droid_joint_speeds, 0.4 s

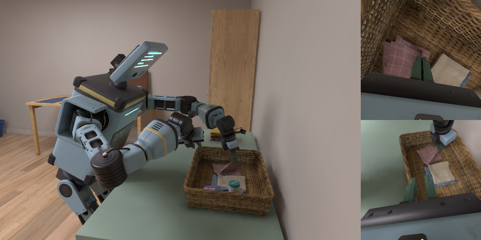R joints 95 50 -60 115 -85 61 -32, 499 -103 227, 22 72 -66, 97 -8 22, 20. L joints 113 14 -98 62 76 -74 -109, 675 111 82, 29 7 -95, 32 -95 3, 2. Torso joints 424. Base. Camera 642 -1174 622, -19 95 -25, 98 20 1

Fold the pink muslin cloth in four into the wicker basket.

[-0.03, 0.00, 0.03, 0.01, 0.03, -0.06, 0.02, 0.82, 0.18, 0.20, 0.03, 0.36, 0.08, -0.13, 0.17, 0.99, -0.001, 0.000, 0.000, 0.000]
